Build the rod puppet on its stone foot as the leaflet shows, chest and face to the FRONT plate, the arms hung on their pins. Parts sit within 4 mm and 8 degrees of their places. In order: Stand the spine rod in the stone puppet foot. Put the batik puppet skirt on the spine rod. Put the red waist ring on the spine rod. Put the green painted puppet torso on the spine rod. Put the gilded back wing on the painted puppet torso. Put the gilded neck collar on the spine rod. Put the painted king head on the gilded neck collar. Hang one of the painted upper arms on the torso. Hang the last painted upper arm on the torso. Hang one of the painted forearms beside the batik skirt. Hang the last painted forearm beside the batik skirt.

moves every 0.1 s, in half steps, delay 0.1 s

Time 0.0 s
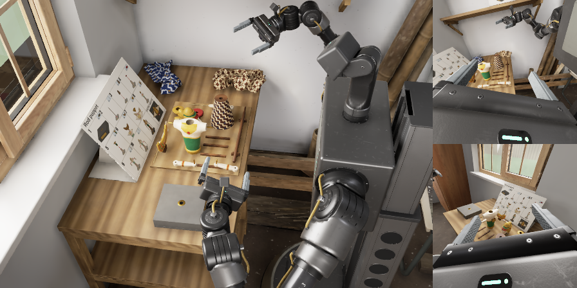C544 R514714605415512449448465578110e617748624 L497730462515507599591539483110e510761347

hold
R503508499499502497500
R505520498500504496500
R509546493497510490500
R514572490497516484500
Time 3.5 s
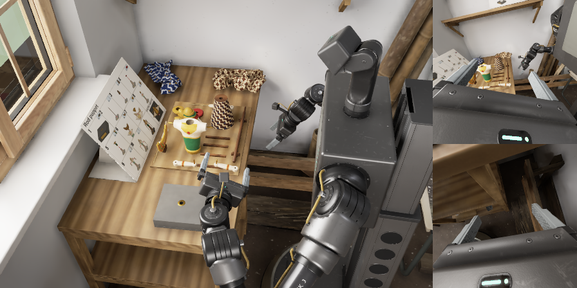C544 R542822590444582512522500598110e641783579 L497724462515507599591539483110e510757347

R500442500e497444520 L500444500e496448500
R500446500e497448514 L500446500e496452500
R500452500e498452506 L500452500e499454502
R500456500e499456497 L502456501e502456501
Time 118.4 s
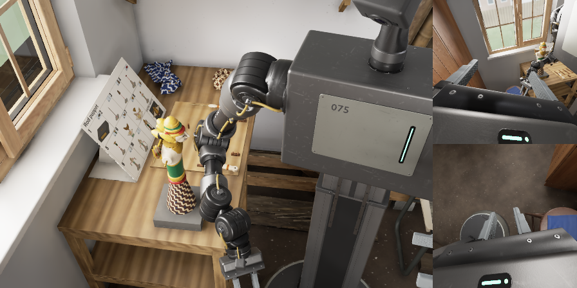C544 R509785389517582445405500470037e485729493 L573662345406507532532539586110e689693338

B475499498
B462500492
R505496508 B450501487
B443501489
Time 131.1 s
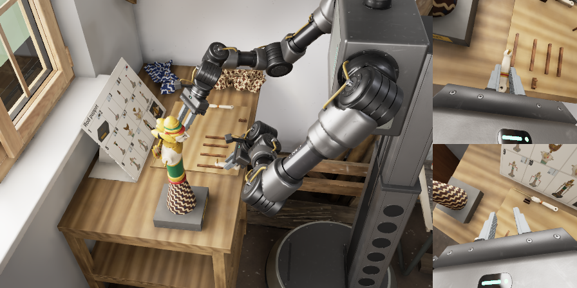C544 R456760542450582471450500586037e545724588 L496788515448583519516488598019e525729428

L513498392530482471500e621542370
L509496397528482470500e623532398
L504492408528484470500e609524436
L502492415526484469500e571510458
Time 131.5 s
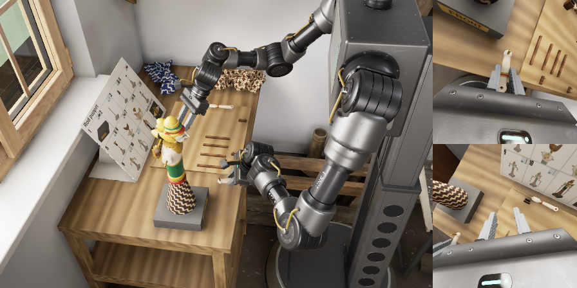C544 R456760542450582471450500586037e545724588 L499787497460587529502469595019e543735410

L500492419525484467500e529496462
L495484415527482461500e488478451
L492474407533480451500e469466435
L483460402539476442500e447444414
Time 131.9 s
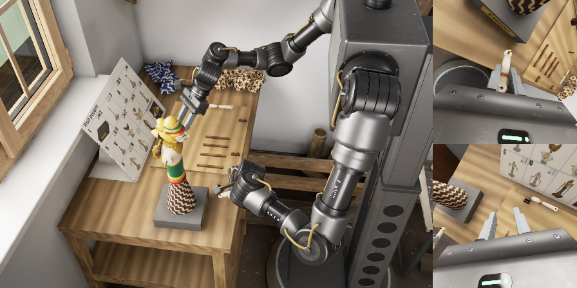C544 R456760542450582471450500587037e545723588 L498783478479587545479451584019e550733397

L476448410540474438500e429424403
L462436420537472435500e417408407
L449424432535472434500e413404425
L437416445533472435500e413406446
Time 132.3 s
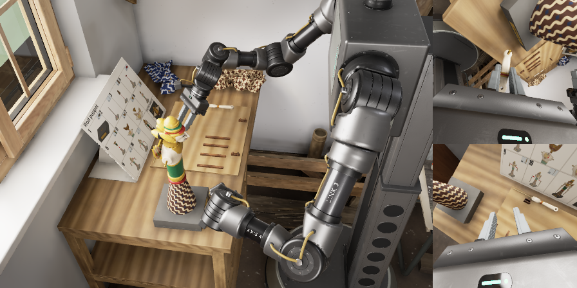C544 R456760542450582471450500587037e545724588 L493774463501578562447447567019e540722383

L428414454527470438500e416410467
L420416462522470442500e418416485
L416418467515470448500e422420497
L414420472511470453500e426424504
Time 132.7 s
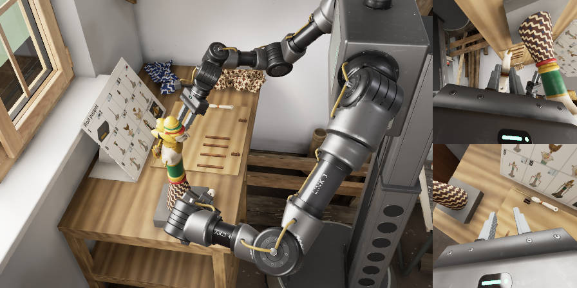C544 R456760542450582471450500587037e545723588 L479757454515562577417465544019e524704375

L410422479508472456500e426422515
L410428490506474462500e427426524
L411432503504476467500e433430531
L428446516501480475500e448444530
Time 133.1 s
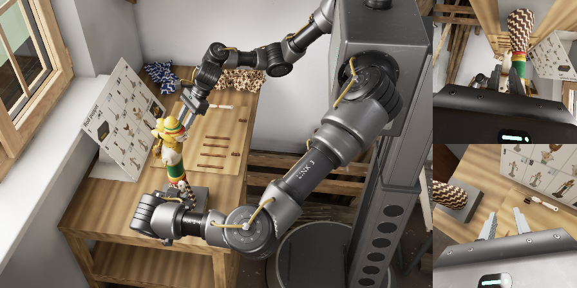C544 R456760542450582471450500587037e545724588 L461742451517553583404489526019e509689378

L449460528500486483500e462460527
L474478529499492491500
L491490524
L501498515
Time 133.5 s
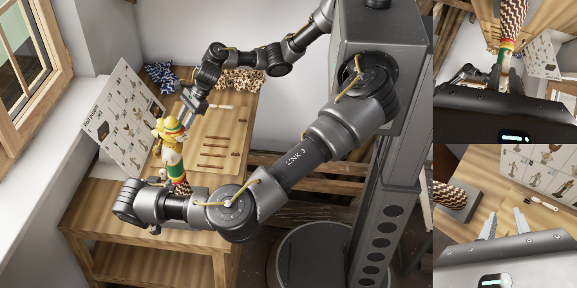C544 R456760542450582471450500587037e545723588 L452735455515551585402500517019e501680383

L502500507
hold
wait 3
L501502503500498500500
L502502505
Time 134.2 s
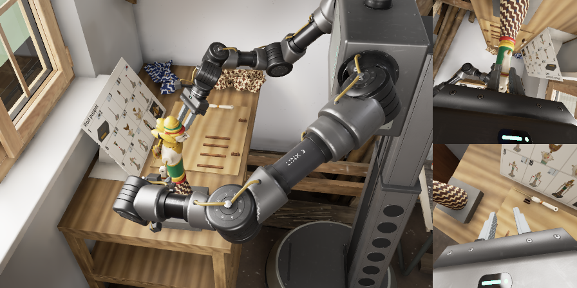C544 R456760542450582471450500587037e545724588 L452735457515551585401500517019e501681384

R500500500 L502502507497498501500
L502500511
L503500516
L505500521
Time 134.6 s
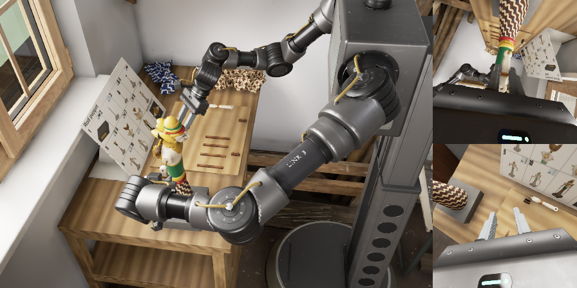C544 R456760542450582471450500587037e545724588 L452735458514552584401500516019e502682383

L505500521
L504500518
L502500518
L503500514
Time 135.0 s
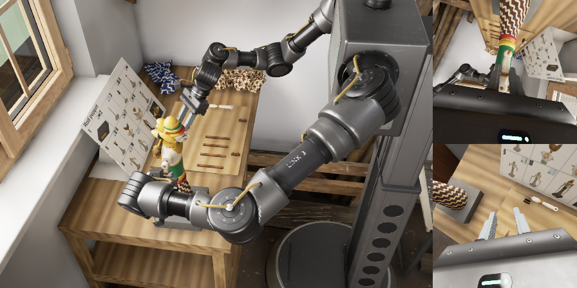C544 R456760542450582471450500587037e545724588 L453736462514552584401500516019e502684384

L503500510
hold
hold
hold
